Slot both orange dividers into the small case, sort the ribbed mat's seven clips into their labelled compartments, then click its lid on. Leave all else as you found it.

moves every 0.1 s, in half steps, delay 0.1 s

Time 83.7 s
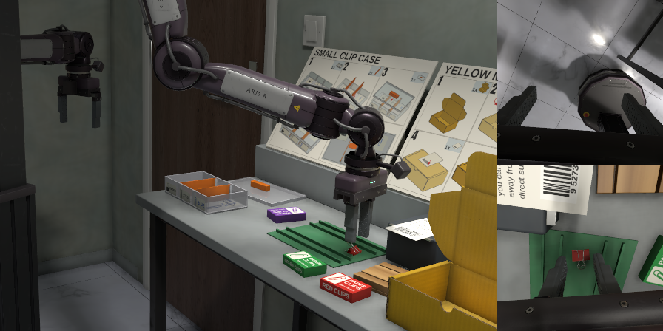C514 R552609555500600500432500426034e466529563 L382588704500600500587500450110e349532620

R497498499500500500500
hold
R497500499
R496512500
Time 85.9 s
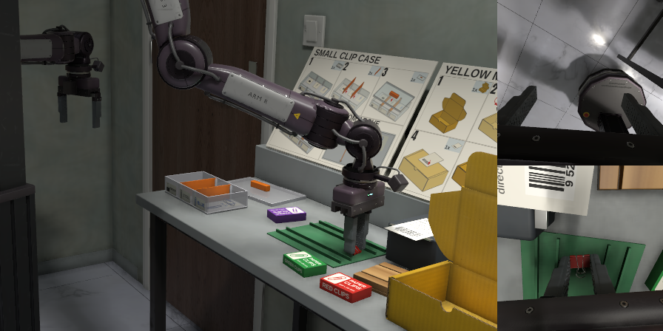C514 R552615556500600500432500426025e467529563 L382588704500600500587500450110e349532620

hold
hold
R497470499
R496442502
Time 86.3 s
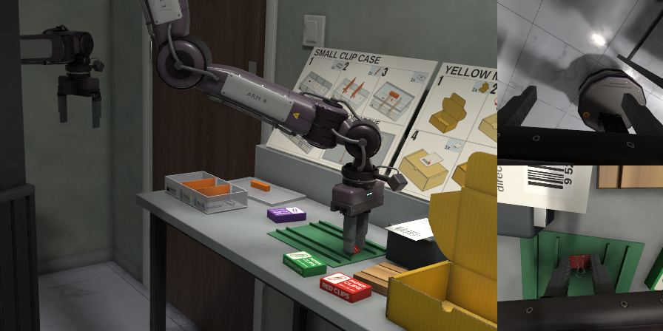C514 R551613556500600500432500426025e466529563 L382588704500600500587500450110e349532620

R487434514500494500500
R472442528500488500500
R457464551500480500500
R440486571500472500500
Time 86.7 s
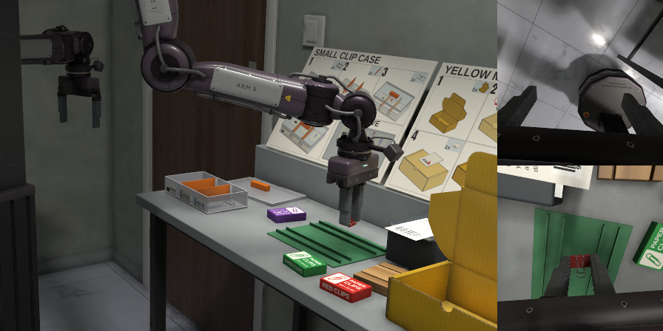C514 R548602560501600500437500422025e460530564 L382588704500600500587500450110e349532620

R432498582500468500500
R430500583501468502500
R430502583501468502500
R430502583500468500500
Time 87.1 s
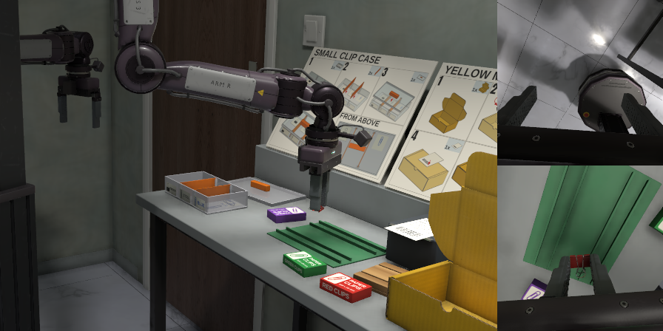C514 R531601581500600499461499408025e444532563 L382588704500600500587500450110e349532620

R431500580500468500500
R431500580501466502500
R432502582503466501500
R433502584502468499500
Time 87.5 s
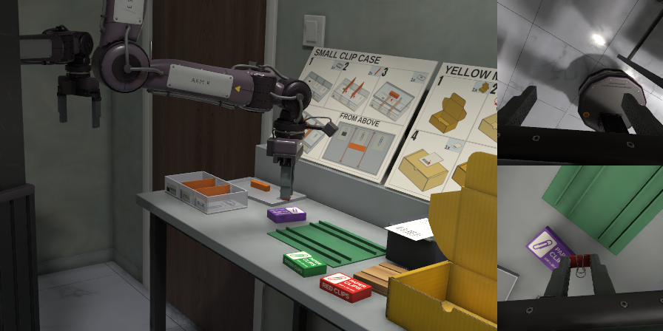C514 R516602600500600500485500401025e437531559 L382588704500600500587500450110e349532620

R432500582500468500500
R433500579501468502500
R434500581501468502500
R435500583500468500500
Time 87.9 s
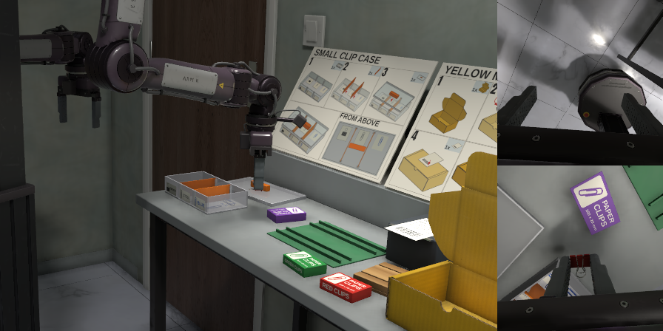C514 R503602616500600499507499400025e437531556 L382588704500600500587500450110e349532620

R433500584500468500500
R434500581503468501500
R433500579503468501500
R432500582501468502500
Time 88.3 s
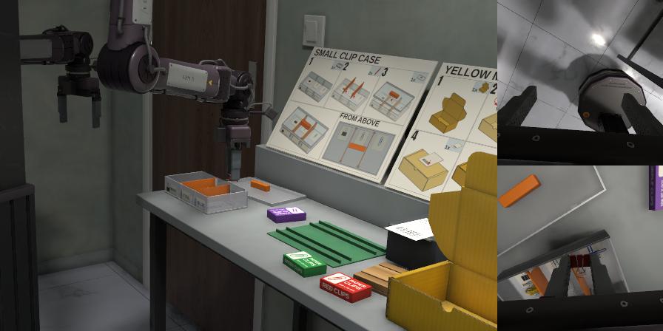C514 R488602635500600500532500405025e442531558 L382588704500600500587500450110e349532620

R434500581500468500500
R437500575500470500500
R452500556501476502500
R469498536503484501500
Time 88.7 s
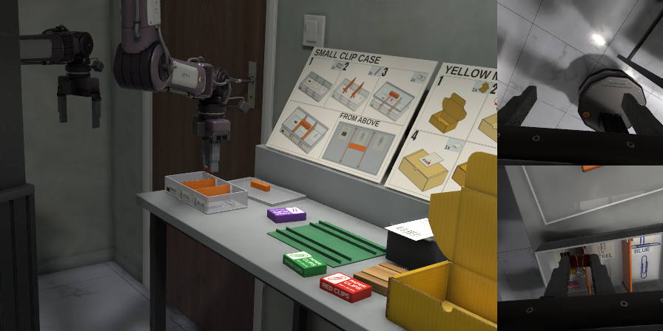C514 R474603652500600499553499415025e447532567 L382588704500600500587500450110e349532620

R484498517
hold
hold
hold
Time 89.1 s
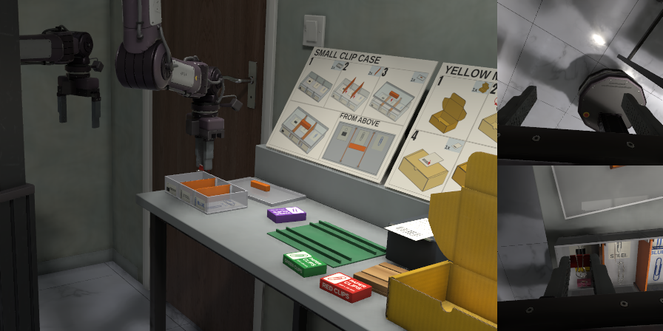C514 R471603656500600500557500418025e447531570 L382588704500600500587500450110e349532620

hold
hold
R501500497
R503500496
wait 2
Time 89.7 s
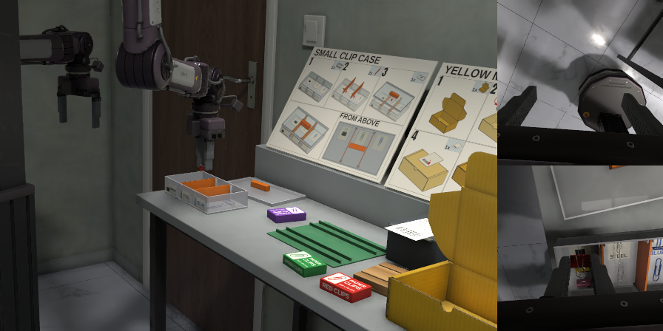C514 R472603656500600500557500418025e447531570 L382588704500600500587500450110e349532620

hold
R497514499e508500507
R497530499500498500500e510500511
R499540498
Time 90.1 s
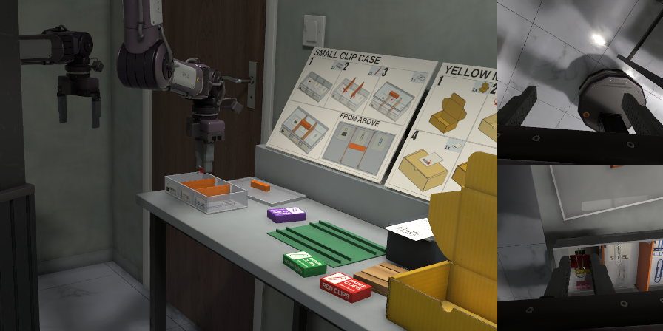C514 R472606656501600500557499418025e449531571 L382588704500600500587500450110e349532620

R499542498
R499534498
R499520498500500500510
R499508498500500500504
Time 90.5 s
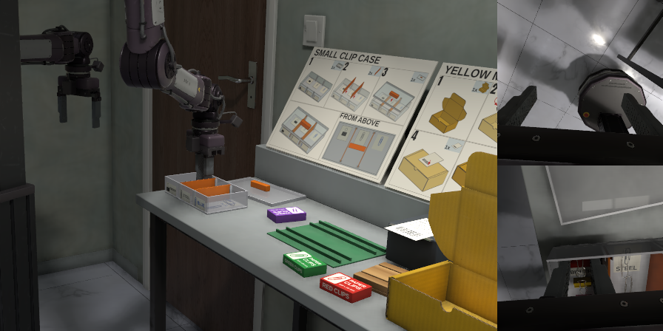C514 R472614656500600500558500418025e449531572 L382588704500600500587500450110e349532620

hold
hold
hold
hold
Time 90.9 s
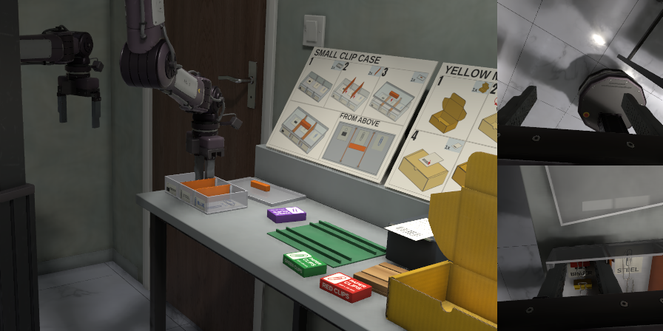C514 R472614656500600500558500418029e449531573 L382588704500600500587500450110e349532620

hold
hold
R499472498
R501444497500500500540
R505428497500500500540
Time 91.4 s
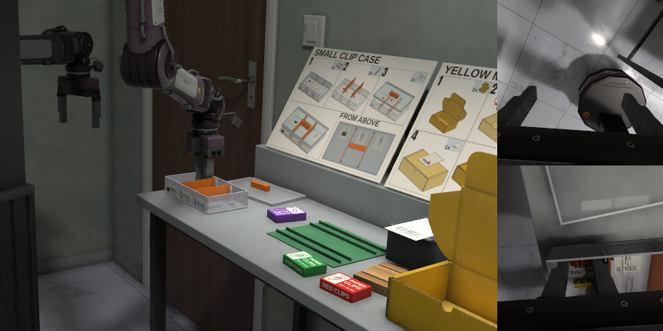C514 R471612656500600499558499418029e449531572 L382588704500600500587500450110e349532620

R514430497500500500540
R540456500500496500540
R565486500500494500540
R586510501500492500531
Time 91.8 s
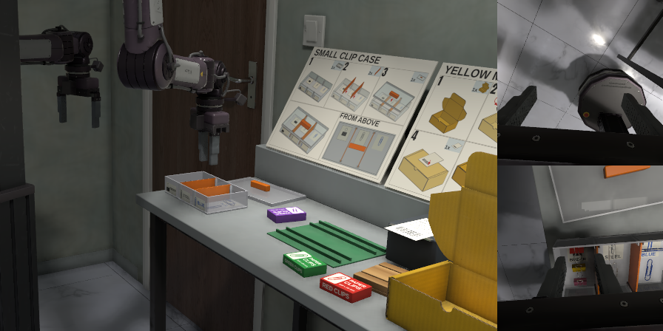C514 R476599656500600500559500419043e449531570 L382588704500600500587500450110e349532620

R597522500500490500500
R597524500500490500500
R591520498500492500500
R571514498500494500500
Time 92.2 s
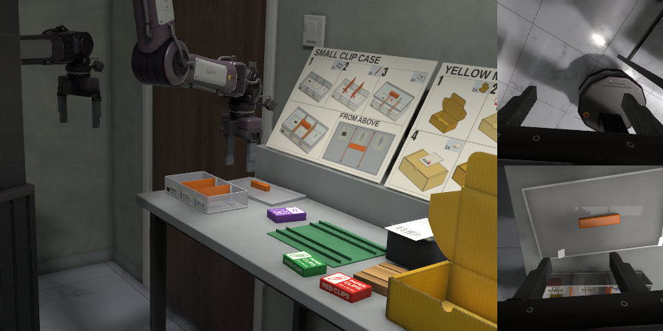C514 R496603657500600499564500423074e455530578 L382588704500600500587500450110e349532620

R545510500502496499500
R520504499
hold
hold
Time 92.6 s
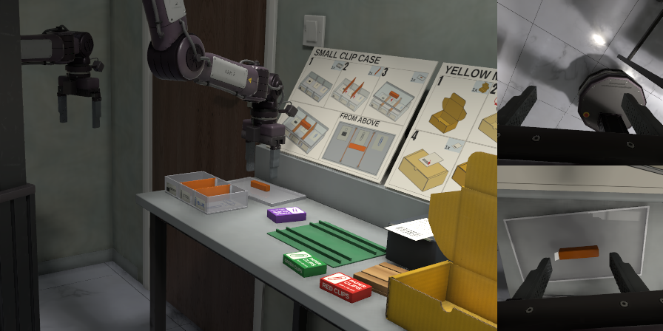C514 R508606657500600500567500426074e461528582 L382588704500600500587500450110e349532619

hold
R497520499
R496542500
R496544500
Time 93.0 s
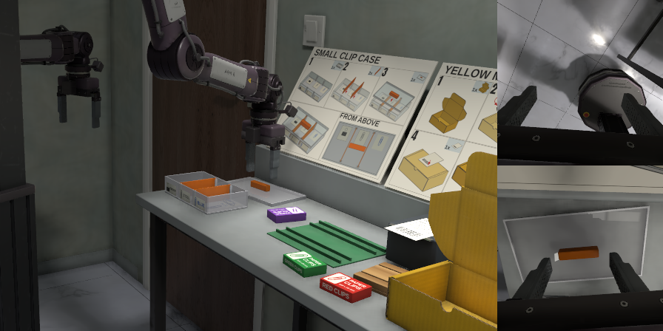C514 R507607657500600500567500425074e462528582 L382588704500600500587500450110e349532619

R498532501
R499518498
hold
hold
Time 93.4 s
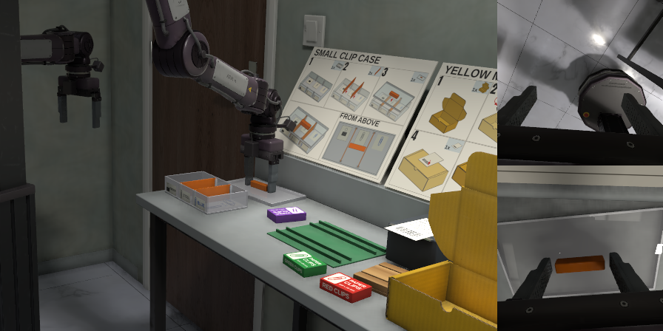C514 R507615657500600500567500425074e463527585 L382588704500600500587500450110e349532619

R499498498500500500473
hold
hold
hold
hold
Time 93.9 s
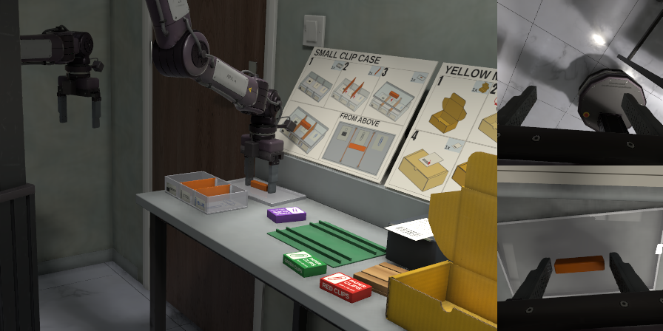C514 R507615657500600500567500425069e463527585 L382588704500600500587500450110e349532619

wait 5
R496500497
hold
hold
hold
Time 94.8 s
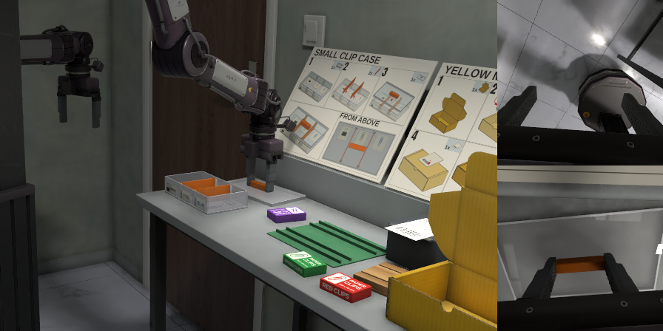C514 R507615657500600500567500425059e463527584 L382588704500600500587500450110e349532619

R499474498
R496448497
R487434493
R476434483500502500500
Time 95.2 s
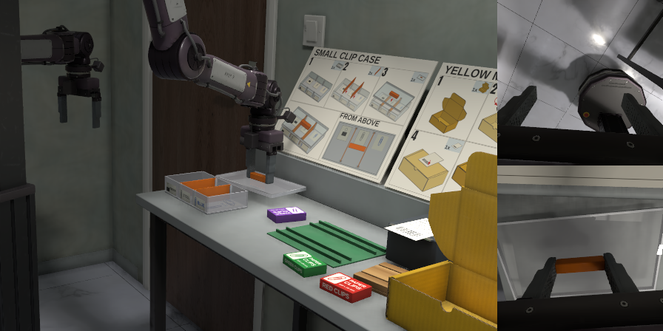C514 R506608657500600500567500425059e461528582 L382588704500600500587500450110e349532620

R453456470500506500500
R432482459498508501500
R420500449498508501500
R416506446500510500500
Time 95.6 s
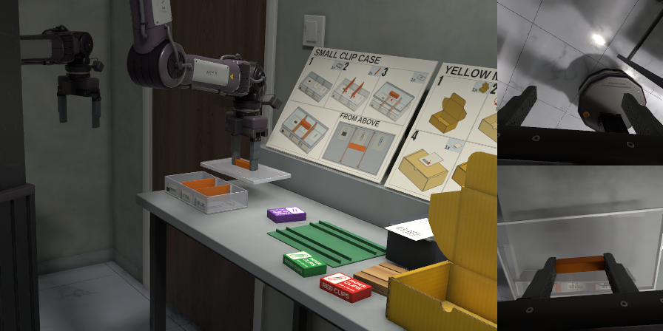C514 R494600650500600500563500423059e453531573 L382588704500600500587500450110e349532619

R417508448500510500500
R424506452500508500500
R441504463500506500500
R460502475
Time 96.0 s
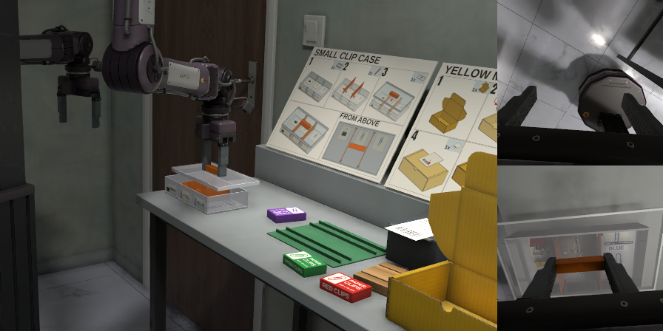C514 R477602639501600500558500419059e444531557 L382588704500600500587500450110e349532620

R482502487501502502500
R495500496
hold
hold
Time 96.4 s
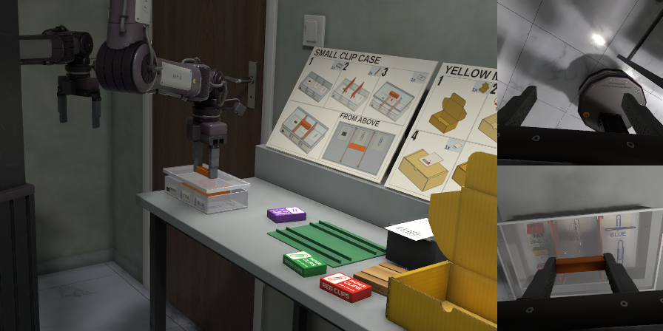C514 R473602637500600500557500418059e442531553 L382588704500600500587500450110e349532620

R500508500
R501518502
R501520502
R500516500500498500500
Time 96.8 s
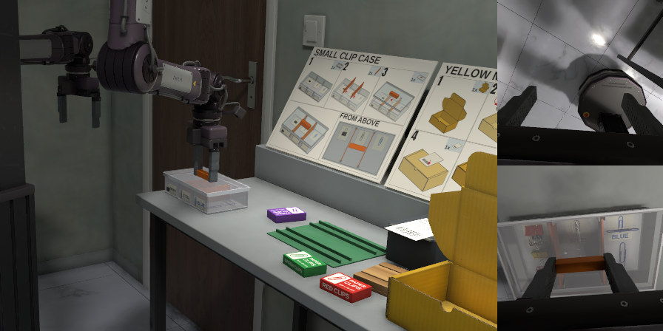C514 R474605637500600500557500418059e443531554 L382588704500600500587500450110e349532620

R499516498
R499516498
R498524496
R498530496
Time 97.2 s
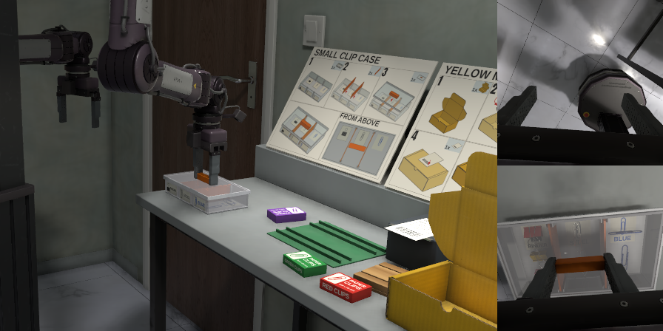C514 R474606638500600500557500418059e443531555 L382588704500600500587500450110e349532620

hold
hold
R498516496
R498506496
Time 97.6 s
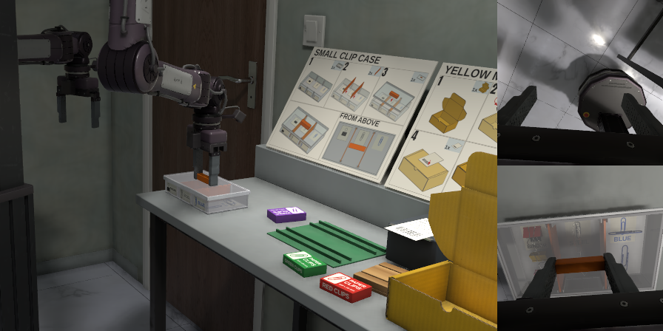C514 R474607637500600500557500418059e444531555 L382588704500600500587500450110e349532620

R498496496
R498490496
R498488496
hold
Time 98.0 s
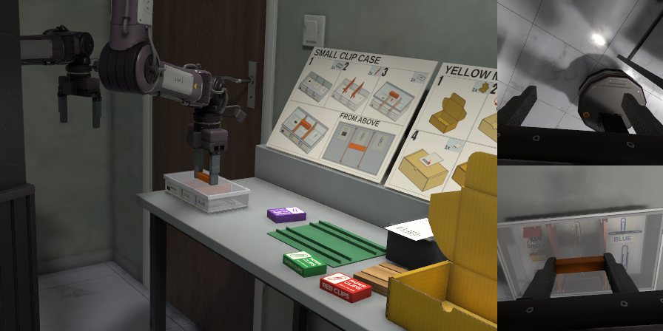C514 R474606638500600500558500418059e443531554 L382588704500600500587500450110e349532620

hold
hold
hold
R500502500
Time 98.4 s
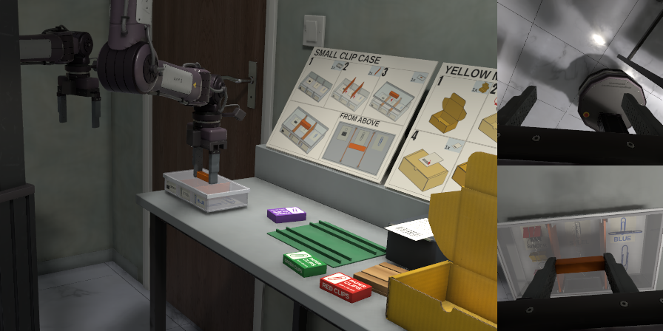C514 R474605637500600500558500418059e443531554 L382588704500600500587500450110e349532620

R499506498500500500510
R498504496
hold
hold
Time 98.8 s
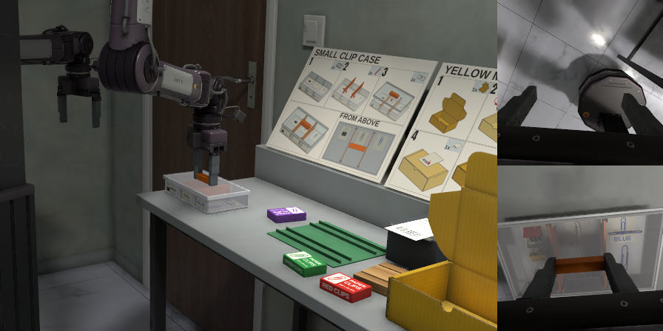C514 R474607637500600500558500418066e443531554 L382588704500600500587500450110e349532620

R499496498500500500511
R499482498
R500462496
R496446488
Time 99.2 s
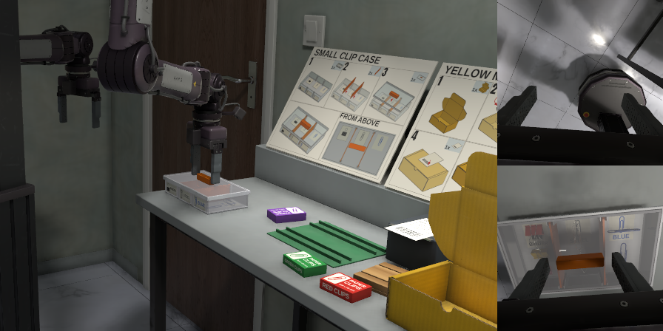C514 R474604637500600500558500418080e443531554 L382588704500600500587500450110e349532620

R494440479
R486446464
R483456455
R486470460
